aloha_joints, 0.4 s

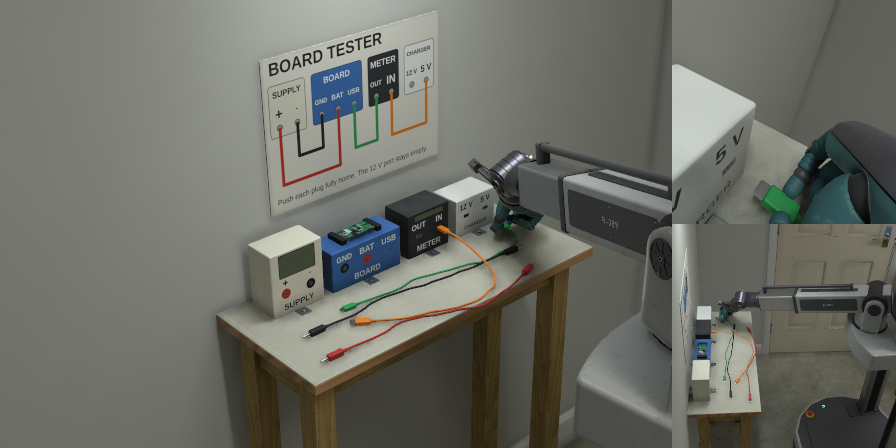R joints 24 76 150 -29 -46 86, 700 -346 8, 38 8 -92, 5 -100 -7, 0, tips 18 34 105, 18 61 105, 7 33 72, -8 29 65, -17 31 58. Torso joints 699. Base. Camera -550 1185 1041, 67 -58 -46, -67 -74 -4
[0.425, 1.323, 0.150, -0.512, -0.802, 1.502, 0.00, 0.018, 0.034, 0.105, 0.018, 0.061, 0.105, 0.007, 0.033, 0.072, -0.008, 0.029, 0.065, -0.017, 0.031, 0.058, 0.699, 0.000, 0.000, 0.000]

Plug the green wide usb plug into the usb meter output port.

[0.426, 1.314, 0.152, -0.505, -0.759, 1.525, 0.00, 0.018, 0.036, 0.103, 0.020, 0.057, 0.103, 0.007, 0.034, 0.078, -0.009, 0.029, 0.068, -0.016, 0.032, 0.063, 0.699, 0.000, 0.000, 0.000]
